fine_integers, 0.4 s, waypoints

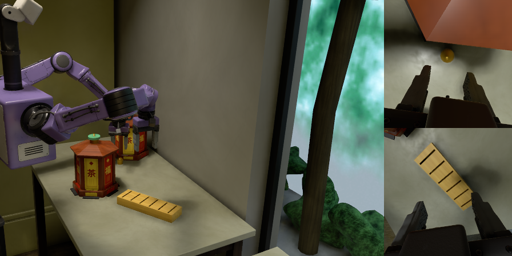R 459 -259 265, 0 1 -100, 98 -17 0, 70. L 588 143 106, 12 14 -98, 73 -69 0, 52. Base. Camera -452 -1529 885, 64 70 -32, 75 -66 5
45901,-25870,26503,-24027,-20184,-100,6972,58829,14276,10645,-28057,-12055,-2578,5200,0,0,0

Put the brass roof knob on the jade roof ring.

45966,-25847,26475,-24022,-20182,-97,6972,58908,14596,5485,-26413,-12440,-5448,5200,-3,1,-1
